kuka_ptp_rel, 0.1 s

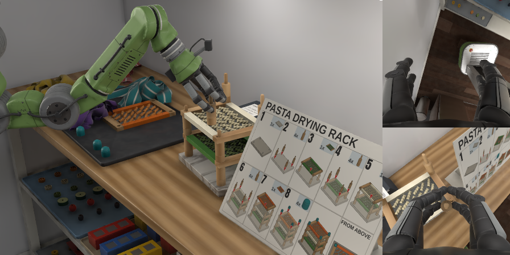R joints 51 0 78 59 130 124 -125, 408 -652 249, 28 -54 -79, -89 -46 0, 0, tips 18 -4 146, 18 9 146, -18 18 147, -18 -18 146. L joints 55 -51 91 78 105 165 140, 246 436 68, 0 0 -100, 0 -100 0, 126, tips 18 74 147, 18 -74 147, -18 -74 147, -18 74 147. Torso joints 693. Base. Camera -744 -1438 803, 73 55 -41, 58 -81 -5

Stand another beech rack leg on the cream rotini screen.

R: PTP_REL {A1 0.58, A2 1.18, A3 -0.75, A4 -0.81, A5 0.54, A6 -0.59, A7 0.13}
